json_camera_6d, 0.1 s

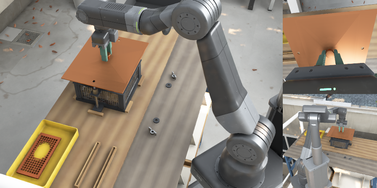R -125 -142 1305, 1 68 73, 32 -69 64, 27. Camera 1894, -1 -68 -73
{"arm": {"position": [-0.125, -0.142, 1.305], "rotation": [-0.946, -0.230, 0.227, 0.323, -0.694, 0.644], "gripper": 0.027}}

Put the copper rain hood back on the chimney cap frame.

{"arm": {"position": [-0.124, -0.137, 1.312], "rotation": [-0.949, -0.223, 0.222, 0.315, -0.696, 0.646], "gripper": 0.000}}
